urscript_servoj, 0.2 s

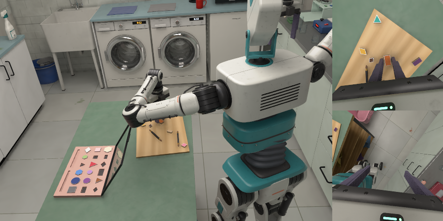R joints -2 131 36 106 -41 102 -144, 315 -307 392, 0 0 -100, 0 -100 0, 128. L joints 57 52 -59 99 71 -97 63, 470 295 29, 1 0 -100, 39 -92 0, 30. Torso joints 396. Base. Camera -816 691 963, 79 -27 -55, -37 -92 -8
servoj([-0.0344, 2.2814, 0.6242, 1.8543, -0.7072, 1.7880, -2.5082]) # right
rq_move(0) # right
servoj([1.0025, 0.9006, -1.0301, 1.7206, 1.2378, -1.6884, 1.1082]) # left
rq_move(195) # left
set_torso([0.396])
set_base([0.000, 0.000, 0.0000])

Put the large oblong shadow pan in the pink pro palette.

servoj([0.9936, 0.8995, -1.0330, 1.7171, 1.2309, -1.6778, 1.1054]) # left
set_base([0.000, 0.000, 0.0003])
